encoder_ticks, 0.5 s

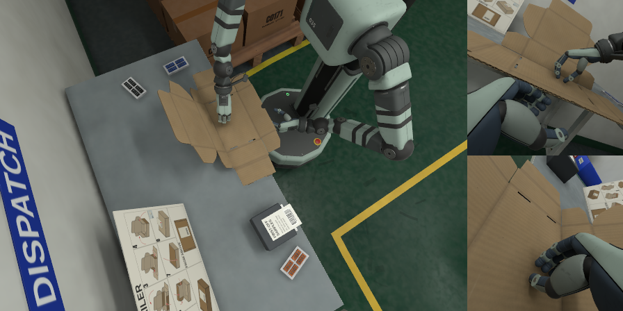R joints 114 -9 14 95 -19 5 -50, 480 31 14, 1 1 -100, 44 90 1, 12, tips 13 28 103, 18 52 105, 3 53 105, -10 55 102. L joints -7 58 107 118 -44 -8 -71, 308 100 2, 30 -94 -18, -95 -30 -1, 40, tips 13 -13 104, 17 -65 105, 4 -66 105, -10 -66 102. Torso joints 721. Base. Camera 691 459 977, -16 -26 -95, -89 45 3
3346,1945,2213,3130,1828,2108,1482,12,13,28,103,18,52,105,3,53,105,-10,55,102,1973,2703,3265,3393,1550,1961,1241,40,13,-13,104,17,-65,105,4,-66,105,-10,-66,102,721,0,0,2048

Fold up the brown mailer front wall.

3330,1943,2207,3121,1835,2106,1481,30,12,16,106,18,60,107,3,58,107,-10,55,102,2012,2768,3311,3540,1610,2133,1201,49,13,-9,104,18,-72,105,4,-70,105,-10,-70,102,720,0,0,2048
